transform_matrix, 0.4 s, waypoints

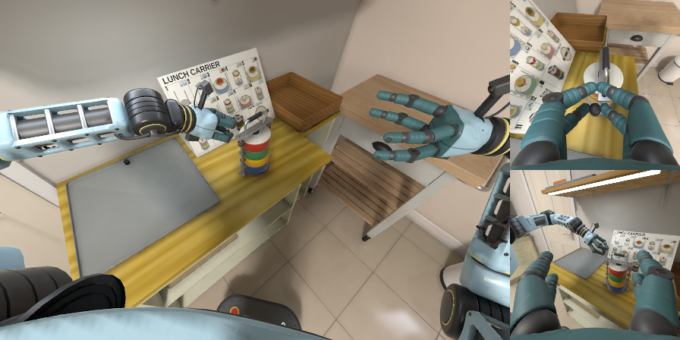R 441 -155 354, 12 99 -7, 99 -13 -3, 112, tips 19 -66 131, 19 66 131, -19 66 131, -19 -66 131. L 531 172 225, 68 -43 -59, -54 -84 -1, 0, tips 19 9 129, 19 -5 128, -19 -14 130, -19 15 130. Base. Camera 128 15 565, 61 12 -78, 20 -98 0
right matrix: 0.040 0.991 0.124 0.441 0.066 -0.126 0.990 -0.155 0.997 -0.031 -0.070 0.354; gripper: 0.112; thumb: 0.019 -0.066 0.131; index: 0.019 0.066 0.131; middle: -0.019 0.066 0.131; ring: -0.019 -0.066 0.131
left matrix: 0.498 -0.536 0.682 0.531 -0.323 -0.844 -0.428 0.172 0.805 -0.007 -0.594 0.225; gripper: 0.000; thumb: 0.019 0.009 0.129; index: 0.019 -0.005 0.128; middle: -0.019 -0.014 0.130; ring: -0.019 0.015 0.130
base: 0.000 0.000 0.000

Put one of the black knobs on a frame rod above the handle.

right matrix: 0.038 0.992 0.124 0.440 0.065 -0.126 0.990 -0.155 0.997 -0.030 -0.070 0.354
left matrix: 0.487 -0.567 0.665 0.534 -0.339 -0.824 -0.454 0.150 0.805 -0.004 -0.593 0.234; index: 0.019 -0.003 0.127; middle: -0.019 -0.006 0.127; ring: -0.019 0.005 0.127
